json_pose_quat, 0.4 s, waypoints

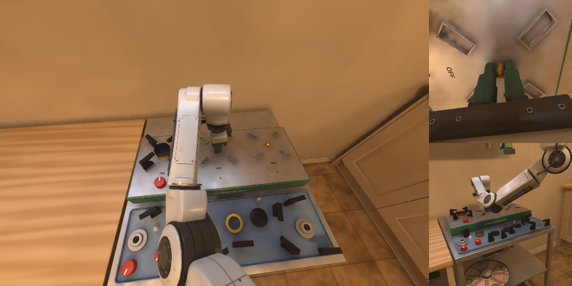R 824 253 866, 0 -1 -100, 94 33 0, 17. Base. Head 10 54. Camera 514 208 1328, 58 10 -81, 17 -98 0
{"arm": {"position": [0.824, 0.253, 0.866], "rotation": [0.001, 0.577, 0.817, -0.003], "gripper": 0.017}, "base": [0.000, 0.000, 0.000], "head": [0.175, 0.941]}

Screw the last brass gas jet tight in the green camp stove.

{"arm": {"position": [0.825, 0.252, 0.866], "rotation": [0.001, 0.698, 0.716, -0.004], "gripper": 0.000}}
